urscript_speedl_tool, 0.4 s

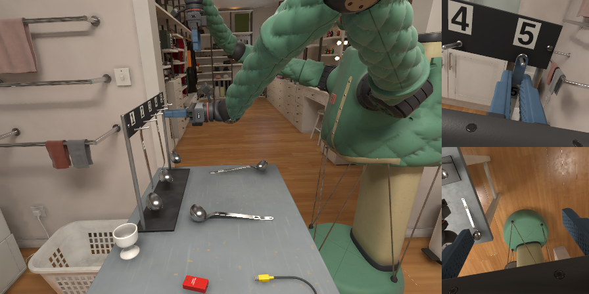R -95 -40 1061, 0 100 0, 1 0 100, 110. L -184 172 799, -100 0 -1, -1 0 100, 11. Camera 405, -1 35 94, 100 4 0

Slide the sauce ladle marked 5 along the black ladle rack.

speedl(in_tool([-0.001, 0.001, 0.000, 0.00, 0.00, 0.00]), a=5) # right
rq_move(0) # right
speedl(in_tool([-0.005, 0.001, 0.014, 0.00, 0.00, 0.00]), a=5) # left
rq_move(255) # left
